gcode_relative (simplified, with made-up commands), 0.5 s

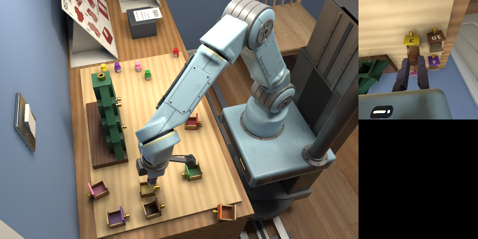R 522 227 914, 13 0 -99, -8 100 -1, 18. Camera 552 618 1678, -16 -59 -79, -97 25 0

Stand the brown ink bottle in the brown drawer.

G91 G1 X12.6 Y51.5 Z-4.1 A0.0 B0.0 C0.0 S14.2
